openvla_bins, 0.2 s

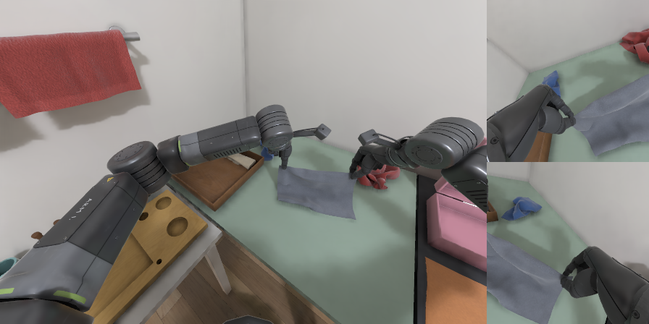R 338 38 495, -10 73 68, 24 -64 73, 0, tips 17 40 123, 18 54 124, 7 45 63, -11 43 56, -22 42 51. L 137 6 542, 17 76 63, -24 65 -72, 0, tips 15 -37 125, 17 -51 125, 6 -45 63, -10 -43 56, -22 -42 51. Base. Head 12 32. Camera 1263, -4 -75 -66

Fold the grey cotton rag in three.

131 128 142 128 128 128 0 128 128 128 128 128 128 128 128 128 128 128 128 128 128 128 131 128 142 128 128 128 0 128 128 128 128 128 128 128 128 128 128 128 128 128 128 128 128 128 128 128 128
